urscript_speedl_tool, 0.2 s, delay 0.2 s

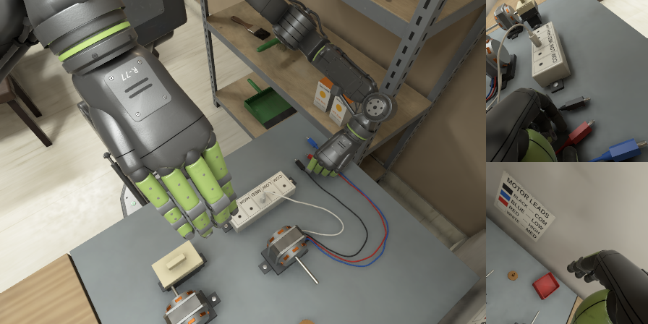R -61 296 177, 0 100 0, 69 0 -73, 96, tips 15 -12 123, 21 106 124, 4 106 125, -13 107 122, -28 104 102. L 190 759 474, -13 98 13, 73 0 69, 11, tips 17 -29 106, 17 -65 108, 7 -44 74, -10 -40 66, -21 -39 59. Base. Camera 754, -1 84 54, 100 2 0

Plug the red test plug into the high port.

speedl(in_tool([0.000, 0.000, 0.000, 0.00, 0.00, 0.00]), a=5) # right
rq_move(0) # right
set_thumb([0.000, 0.000, 0.000]) # right
set_index([0.000, 0.000, 0.000]) # right
set_middle([0.000, 0.000, 0.000]) # right
set_ring([0.000, 0.000, 0.000]) # right
set_little([0.000, 0.000, 0.000]) # right
speedl(in_tool([0.000, 0.000, 0.000, 0.00, 0.00, 0.00]), a=5) # left
rq_move(245) # left
set_thumb([0.002, -0.013, -0.002]) # left
set_index([0.003, 0.012, 0.000]) # left
set_middle([0.000, 0.000, 0.000]) # left
set_ring([0.000, 0.000, 0.000]) # left
set_little([0.000, 0.000, 0.000]) # left
set_base([0.000, 0.000, 0.00])
